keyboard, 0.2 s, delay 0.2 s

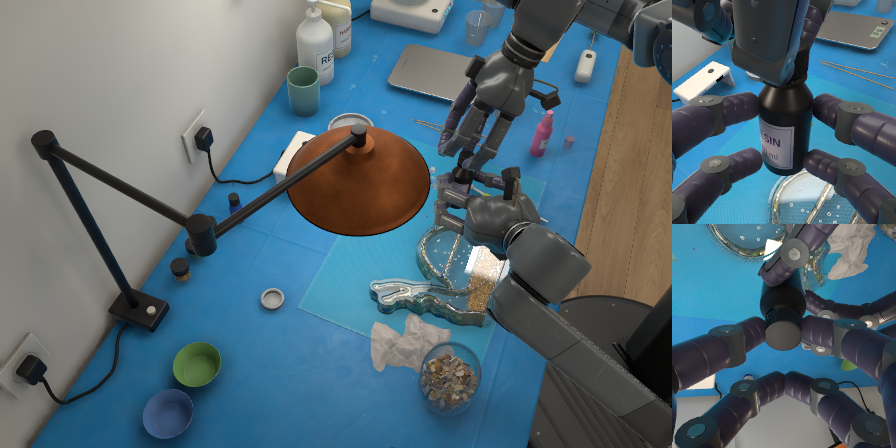R 185 758 711, -39 90 -18, -9 -23 -97, 19, tips 22 -19 174, 22 19 175, -22 6 175, -22 -6 175. L 198 823 681, -28 44 85, 96 17 22, 33, tips 22 27 174, 22 -25 173, -22 -25 173, -22 25 173. Camera 1054, -1 80 60, 100 2 0

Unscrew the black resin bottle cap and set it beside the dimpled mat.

R> x15 L> z21 thumb 0 1 1 index 0 -2 1 middle 0 -5 1 ring 0 3 1
